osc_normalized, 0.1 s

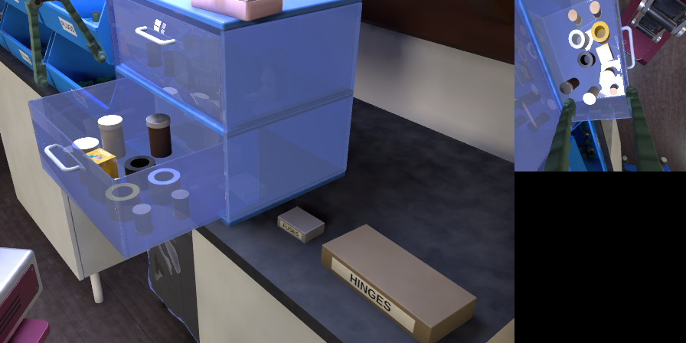R 466 -65 1172, 15 -10 -98, -69 70 -18, 96. Camera -429 -503 1506, 86 10 -50, 12 -99 0

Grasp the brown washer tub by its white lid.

[0.013, -0.010, -0.014, -0.037, -0.015, 0.096, -1.00]
